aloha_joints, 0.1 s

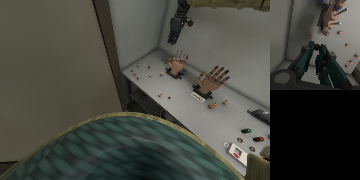R joints 118 11 60 74 -56 -77 -14, 851 63 985, 1 0 -100, -92 40 0, 15. Torso joints 530. Camera 115 29 1367, 51 23 -83, 41 -91 0
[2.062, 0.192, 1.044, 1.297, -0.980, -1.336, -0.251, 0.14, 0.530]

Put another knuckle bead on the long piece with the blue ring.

[2.123, 0.270, 1.041, 1.399, -0.967, -1.351, -0.241, 0.00, 0.530]
